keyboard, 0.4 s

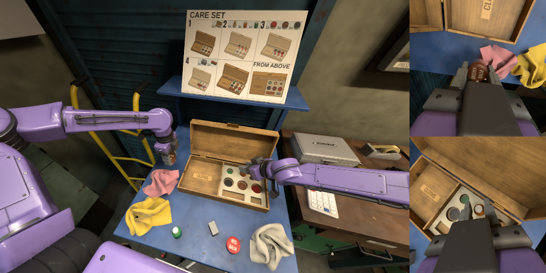R 180 520 346, -34 74 58, 86 0 51, 30. L -151 486 370, 0 100 -1, -24 0 -97, 44. Base. Camera 1412, 0 69 72, 100 0 0

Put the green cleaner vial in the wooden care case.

R> a5 r32 s29 k1 q2 l1 z4 L> x6
